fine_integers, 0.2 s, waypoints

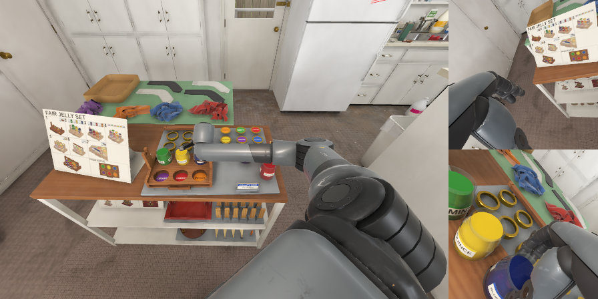R 637 -265 106, 0 -5 -100, 97 -24 1, 52, tips 17 12 123, 27 80 125, 6 80 125, -14 43 57. L 417 421 444, 0 0 -100, -100 0 0, 96, tips 17 13 122, 29 -106 123, 6 -107 125, -18 -107 121. Base. Head -35 46. Camera 117 -46 692, 57 -40 -72, -57 -82 0
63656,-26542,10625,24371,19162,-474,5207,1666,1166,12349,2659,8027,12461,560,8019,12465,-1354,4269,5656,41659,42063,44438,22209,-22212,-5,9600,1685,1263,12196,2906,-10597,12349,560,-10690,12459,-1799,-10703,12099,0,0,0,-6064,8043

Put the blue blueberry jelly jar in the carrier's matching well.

63580,-26462,10638,24423,19213,-456,6172,1638,580,12351,2729,8641,12463,560,8687,12492,-1349,4221,5752,41649,42109,44431,22211,-22214,1,9600,1685,1263,12196,2906,-10597,12349,560,-10690,12459,-1799,-10703,12099,4,0,8,-6048,8034
